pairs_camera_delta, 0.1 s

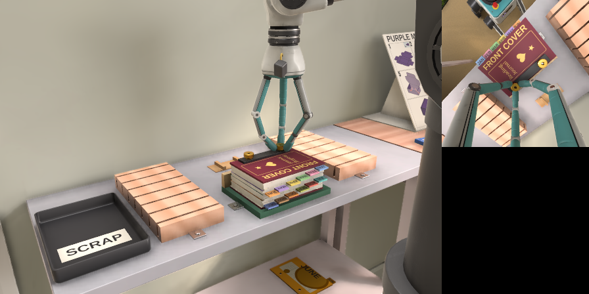R 124 -5 800, 2 94 35, -74 -22 63, 15, tips 0 -14 199, 12 7 199, -11 7 199. Base. Camera 1144, -2 -94 -35

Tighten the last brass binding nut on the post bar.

position x=+0 y=+0 z=-1 rotation rx=+0.7 ry=+32.8 rz=+12.3 grip=-15 thumb thumb_x=+0 thumb_y=+8 thumb_z=-3 index index_x=-13 index_y=-5 index_z=-5 middle middle_x=+12 middle_y=-8 middle_z=-5
